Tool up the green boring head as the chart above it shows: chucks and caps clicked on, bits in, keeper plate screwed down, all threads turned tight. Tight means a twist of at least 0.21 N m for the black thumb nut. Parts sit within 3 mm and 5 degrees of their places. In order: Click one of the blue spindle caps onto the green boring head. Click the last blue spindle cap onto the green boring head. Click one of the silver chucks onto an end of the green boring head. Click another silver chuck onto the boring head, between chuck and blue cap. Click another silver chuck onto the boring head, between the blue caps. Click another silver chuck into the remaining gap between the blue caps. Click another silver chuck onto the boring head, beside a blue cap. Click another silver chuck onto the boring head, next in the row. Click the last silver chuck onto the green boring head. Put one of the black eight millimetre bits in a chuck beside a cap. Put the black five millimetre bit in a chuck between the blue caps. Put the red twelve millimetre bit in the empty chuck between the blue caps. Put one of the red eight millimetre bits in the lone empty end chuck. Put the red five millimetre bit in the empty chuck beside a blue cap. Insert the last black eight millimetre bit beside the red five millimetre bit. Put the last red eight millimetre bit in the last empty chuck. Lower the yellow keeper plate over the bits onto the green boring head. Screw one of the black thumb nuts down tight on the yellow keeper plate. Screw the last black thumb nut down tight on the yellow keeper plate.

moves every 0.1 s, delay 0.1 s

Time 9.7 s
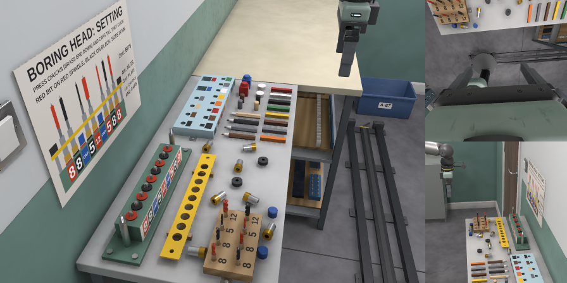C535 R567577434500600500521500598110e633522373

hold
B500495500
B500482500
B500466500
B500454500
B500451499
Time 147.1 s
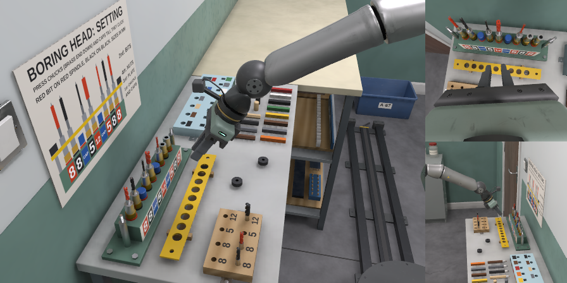C535 R490628421444583501501500600021e604545419

R535505452500498498500
R531508453500498498500
R527512452500498498500
R523516450500498498500
R520518452500498498500
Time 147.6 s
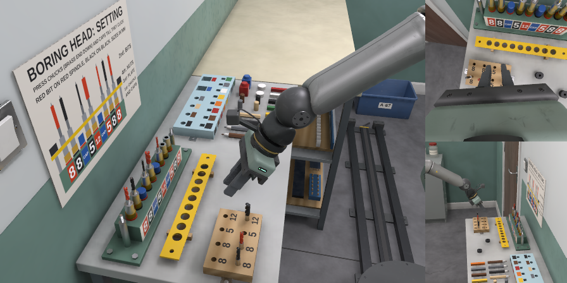C535 R508633395447585499498500600021e617539405

R518519454500499498500
R514519458500499498500
R508518467
R502517479500499499500
R498513490
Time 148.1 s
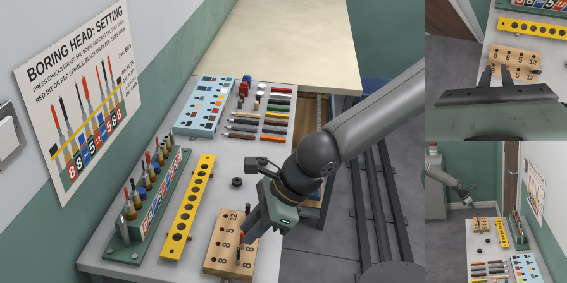C535 R515644373450587498496500600021e619545390

R496509497
hold
hold
hold
R500500500
R500501500
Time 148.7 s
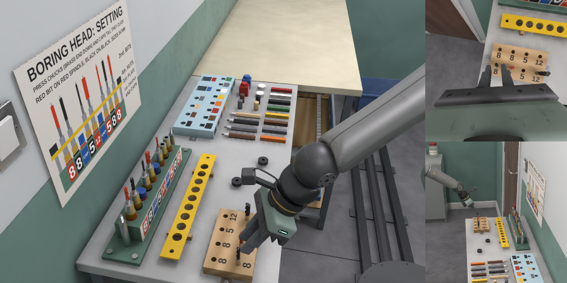C535 R514646372450587498495500600021e618546390

R498505500
R497511500
R495516500
R494518501
R494515500
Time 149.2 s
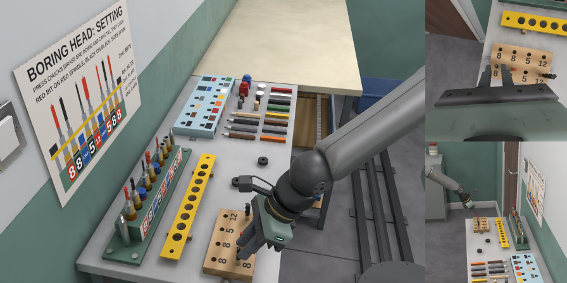C535 R512652372450587498496500600021e614550389

R496510499
R498504500
hold
hold
R500500500500500500479
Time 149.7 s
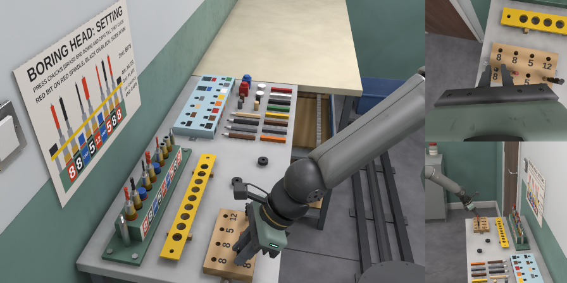C535 R511655372450587498495500600021e613552388

hold
hold
hold
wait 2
R500495500
R500488500
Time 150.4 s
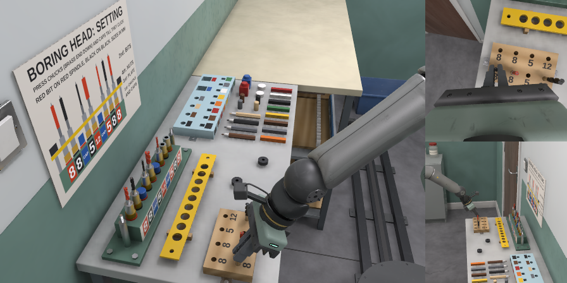C535 R511655372450587498495500600006e613551388

R500479500
R500475500
R499482503
R495490508
R488494520
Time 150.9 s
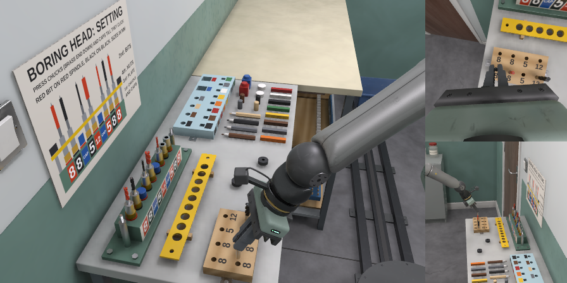C535 R511645372450587498495500600006e616548390

R481492532500501500500
R475490542500502500500
R472488548500502500500
R471488551e481503526
R470488552500501500500e481505526
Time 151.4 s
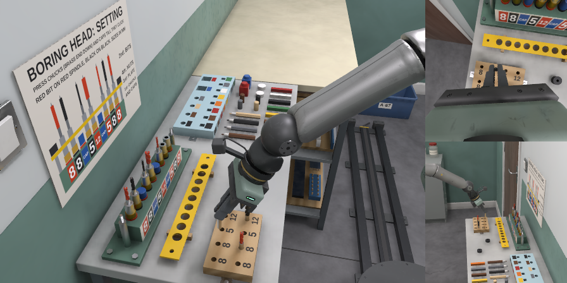C535 R498640393450587499498500600006e606548404

R470488551500502500500
R470488551500502501500
R470487551500502501500
R470488551500502500500
R470488551500502500500
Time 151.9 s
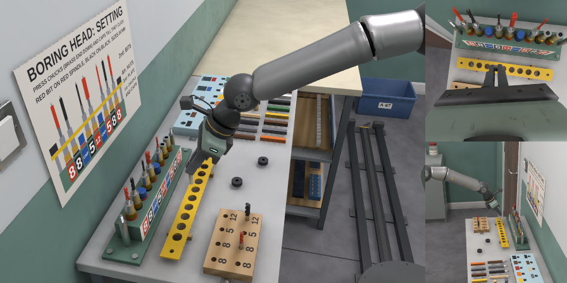C535 R483634419450587500501500600006e597552416

R471488550
R472488548500501501500
R474490544500502501500
R481495532
R488501520
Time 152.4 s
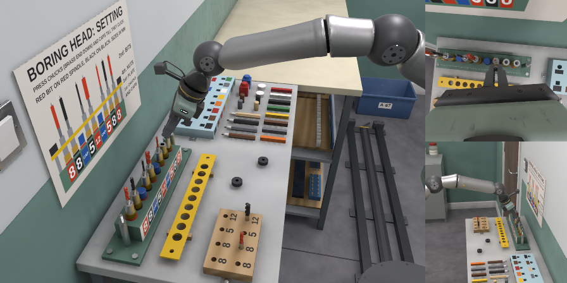C535 R466627447450587502504500600006e584567434

R494504510
R498505503
R500503500
hold
R500501500
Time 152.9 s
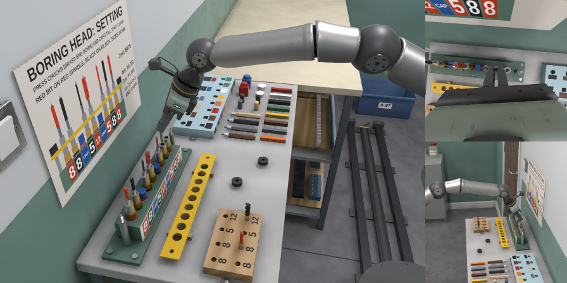C535 R464629451450586502504500600006e583570436

hold
hold
hold
R500501500
R499502500
R499504500
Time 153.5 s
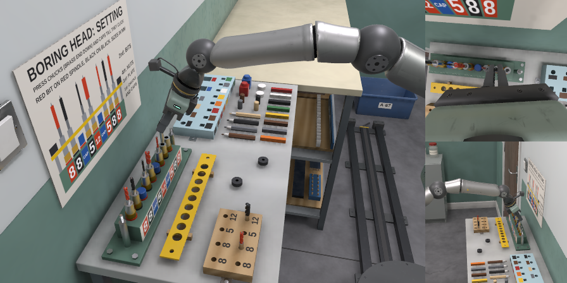C535 R464629451450586502504500600006e583570436

R500506500
R500507500
R500508500
R500509500
R500508500
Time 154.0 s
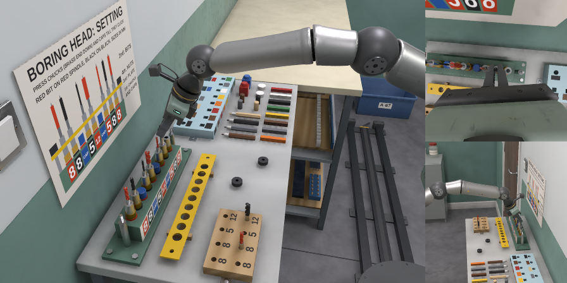C535 R464633451450586502504500600006e582571436

R500507500
R500505500
R500503500
hold
hold
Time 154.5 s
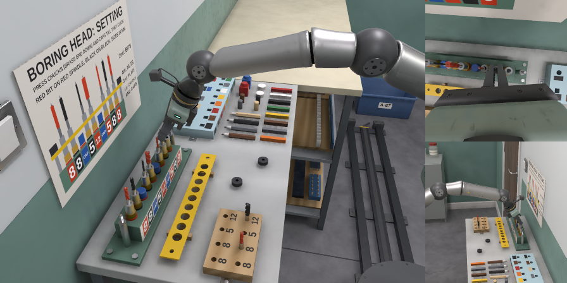C535 R464636451450586502504500600006e582572436

R500500500500500499510
R500500500500500499509
hold
hold
hold
hold
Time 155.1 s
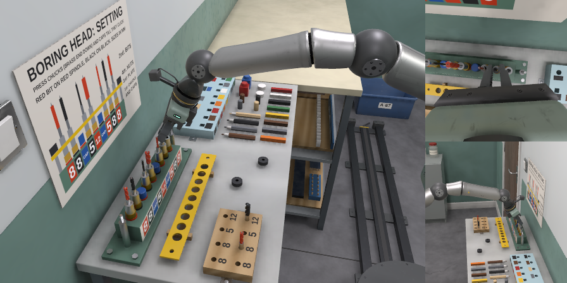C535 R464636451450587502504500600015e581572436

hold
R505497499
R511493498
R518489495
R523490490500500500506
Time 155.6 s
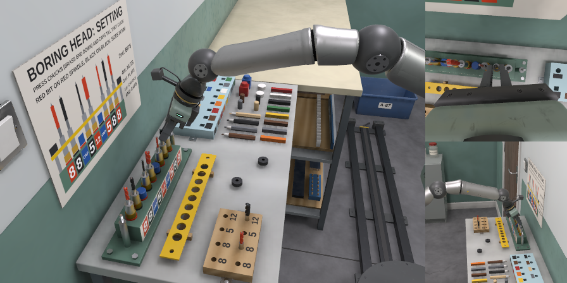C535 R466634451450587502504500600015e583569435

R526496478
R527503467500499500500
R529508457500498500500
R532508452500498500500
R533509449500498500500e523481469
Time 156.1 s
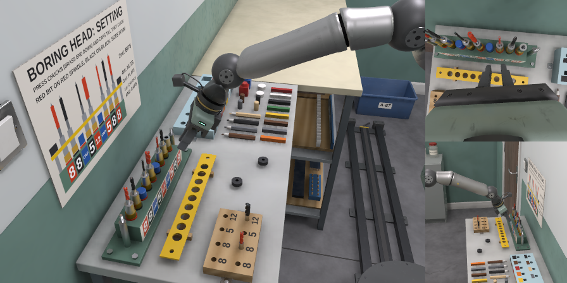C535 R482634434450586501502500600021e597550423

R534509450500498499500
R534509449500498499500
R533509450500498500500
R533510449
R533509449500498499500
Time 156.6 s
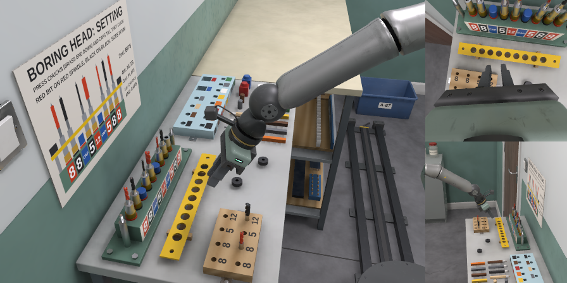C535 R501639406450586499499500600021e610543408

R532509452
R529508457500498500500
R522508466
R513508478
R505508489
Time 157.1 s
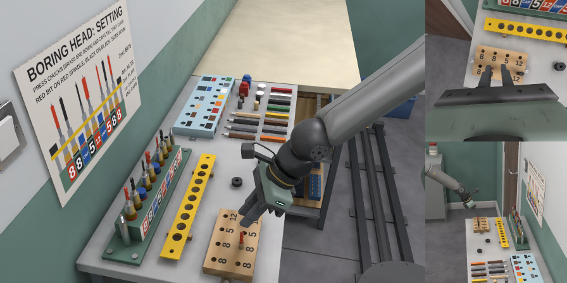C535 R516644384450586498496500600021e619542396

R500506497
R498503500
R499501500
hold
hold
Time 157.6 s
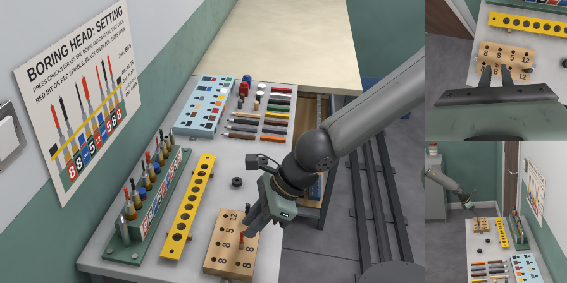C535 R517646382450587498496500600021e618543395

R498505500
R497511501
R495516501
R494518500
R494515500
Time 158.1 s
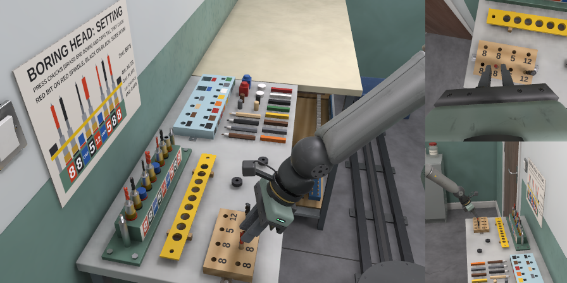C535 R515651382450587498496500600021e616545395

R497510500
R499504500
hold
hold
R500500500500500500479
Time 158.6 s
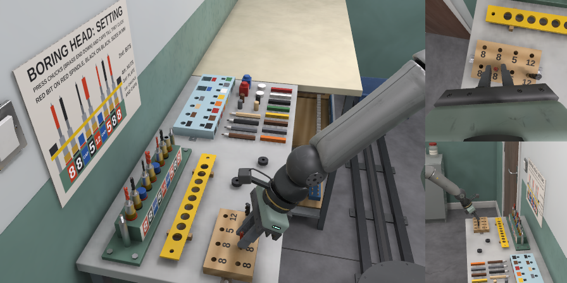C535 R514655382450587498496500600021e613548394

hold
hold
hold
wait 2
R500494500
R500488500
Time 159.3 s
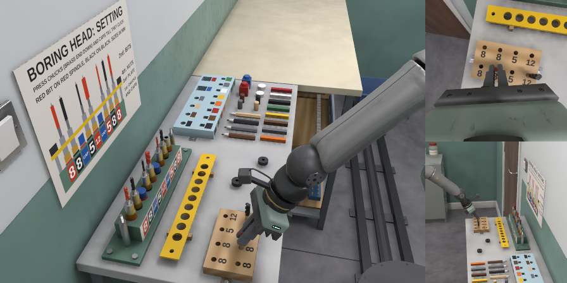C535 R514655382450587498496500600006e613548394

R500479500
R499475500
R499481502
R496490507
R489494518500502500500
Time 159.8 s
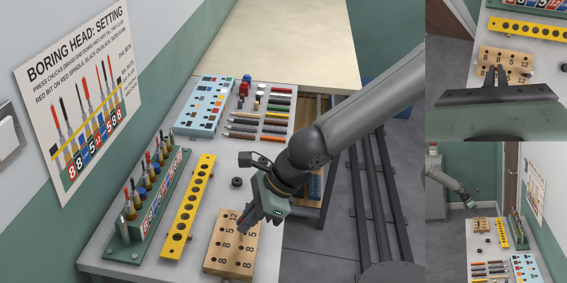C535 R513645384450587498496500600006e616543397

R481493530500503500500
R475491541500504500500
R472489547500505500500
R470487549500505500500
R469487550500505500500
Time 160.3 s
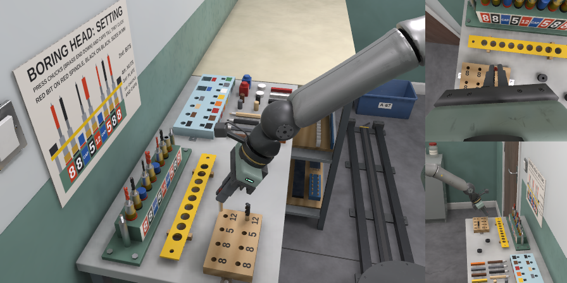C535 R501640403450587501503500600006e610544404

R469488551500505500500
R469488550500505500500e479513520
R469487550500505500500e479516520
R470487550500505501500e479517522
R470488551500505501500
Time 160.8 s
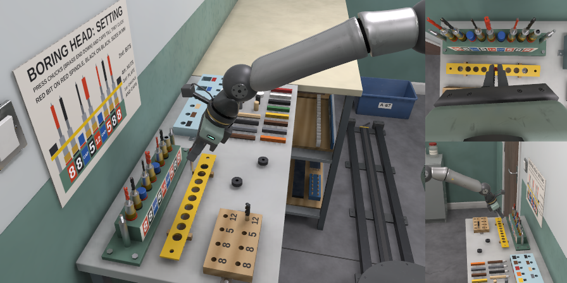C535 R483633430451587506512500599006e598551416

R470488549500504501500
R471489547500504501500
R474490543500504501500
R481495531501503500500
R488501519501502500500
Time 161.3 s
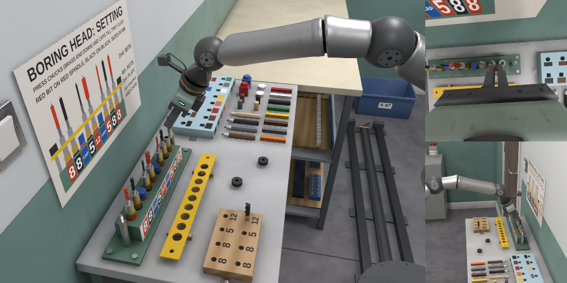C535 R467627457451587510520500598006e584567433

R494504509
R498505503500501501500
hold
R500501499
hold
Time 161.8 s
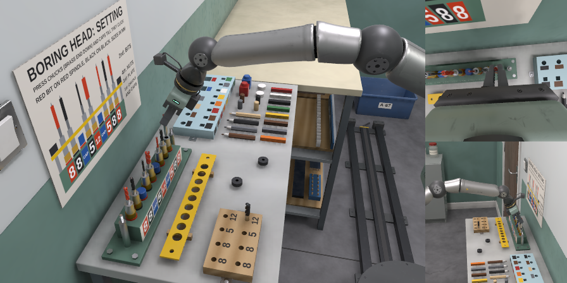C535 R466629459451586511522500598006e583569434

hold
R500502500
R500504500
R500505500
R500505500
R500507500
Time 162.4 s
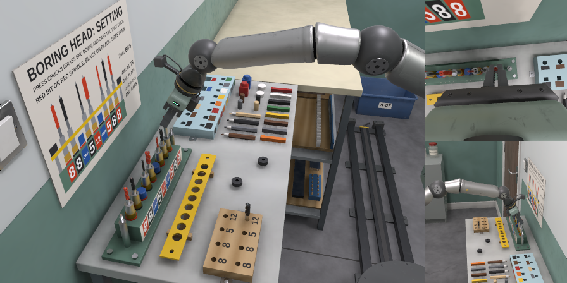C535 R466631459451586511522500598006e583570434

R499509500
R500509500
R500508500
R500506500
R500505500
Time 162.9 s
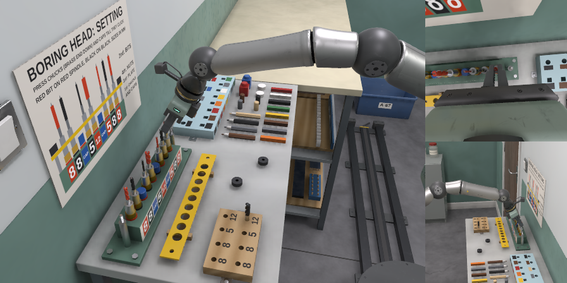C535 R466635459451586511522500598006e582571434

R500503500
hold
hold
R500501500500500500510
R500501500500500500509
hold
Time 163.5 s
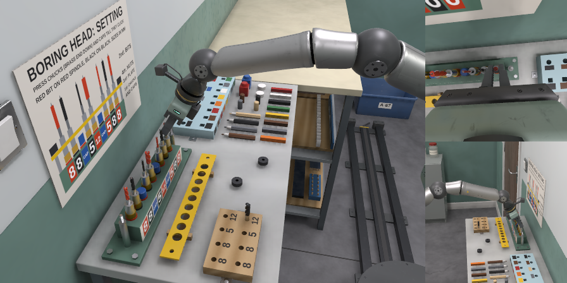C535 R466636459451586511522500598016e582571434

hold
hold
hold
R512495497
R525491495
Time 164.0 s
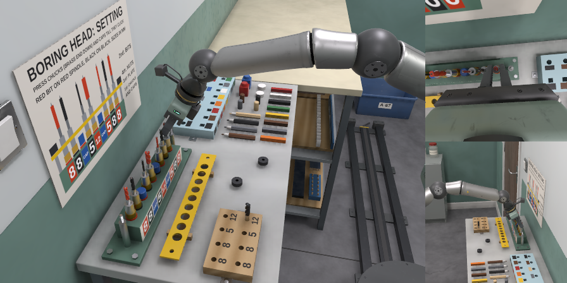C535 R468636459451586511522500598015e584568433

R531489494
R529493496
R518496497
hold
hold
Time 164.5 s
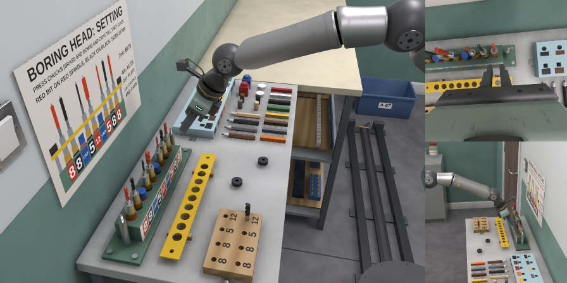C535 R479632457450586511522500598015e592555430

R500500500
B500501500
B500507500
B500519500
B500533500
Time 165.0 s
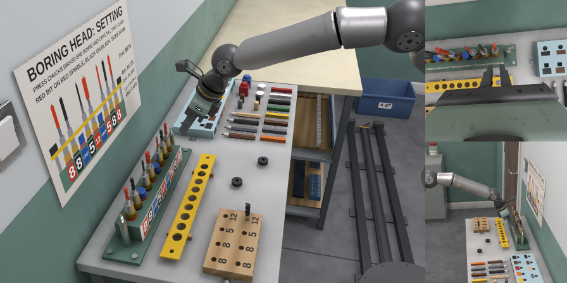C535 R479632455451586511522500598015e592555429

B500545500
B501553500
B501557500
B500556500
B500550500
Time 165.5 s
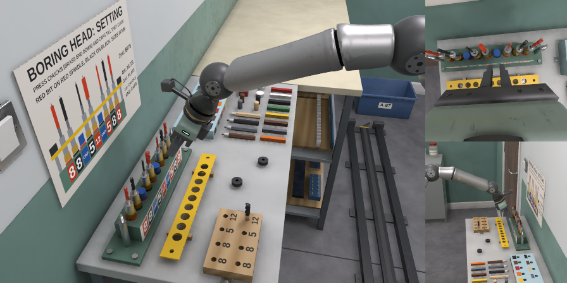C535 R473632429451586511522500598015e586556405

B500540500
B500527500
B500512500
hold
hold
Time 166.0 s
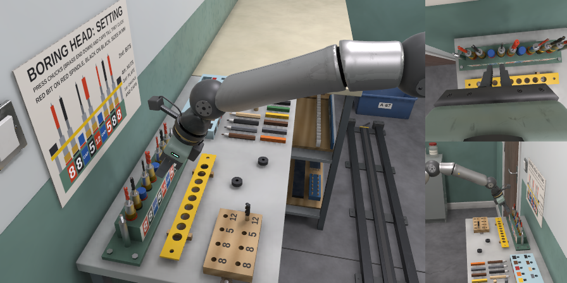C535 R469632413451586512522499598015e582556386

hold
hold
hold
R501501501499502500500
R503503502497506500500
R507507505492514499500
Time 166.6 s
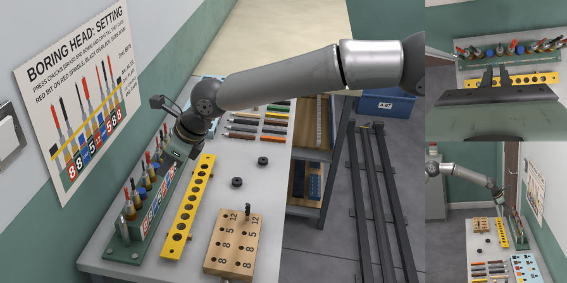C535 R470633414451587512526502597015e582556386

R511511509487522498536
R514515512484529497500
R516517513482533497500
R517518513482535497500
R518518514484536496500
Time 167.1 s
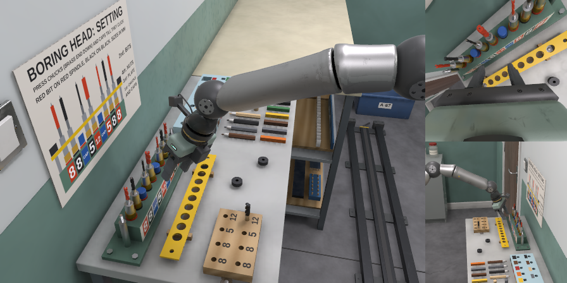C535 R478641420462592509573524564051e581558386

R517517513485536496500
R517517513486536496500
R517517514487536495500
R515516513488534495500
R512514510491527497500
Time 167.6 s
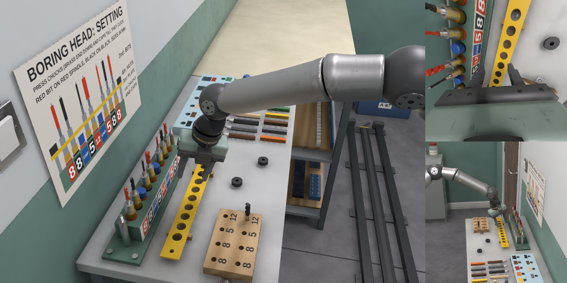C535 R486649427474596506596526504051e578561386

R508512507495518498500
R503510503498509498500
R499508501499503499500
hold
hold
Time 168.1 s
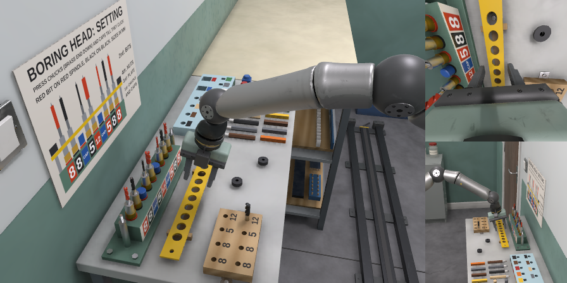C535 R489655429478598505595522479051e576565387

hold
R499504500
R497510501
R496515501
R496517501
R496516501
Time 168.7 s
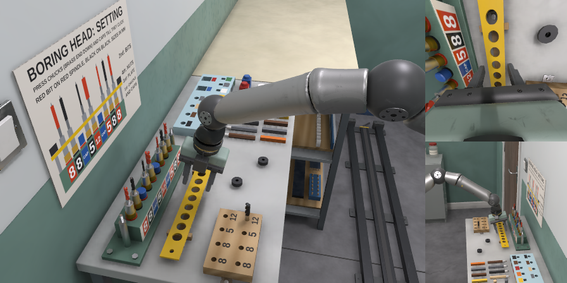C535 R487660429478598505595522479051e574568387

R497514501
R498508500
R499504500
hold
hold
